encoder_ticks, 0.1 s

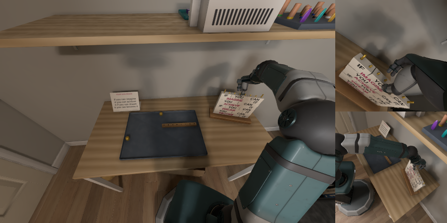R joints -2 25 81 35 -12, 705 33 997, 5 -13 -99, 98 21 2, 35, tips 15 22 124, 24 72 126, 7 71 125. Torso joints 487. Base. Head 26 49. Camera 11 207 1437, 60 28 -75, 43 -90 0
2023,2330,2970,2450,1909,35,15,22,124,24,72,126,7,71,125,487,0,0,2048,2338,2601

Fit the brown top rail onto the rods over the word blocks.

2023,2324,2940,2486,1909,35,15,21,124,24,72,126,7,71,125,487,0,0,2048,2339,2601
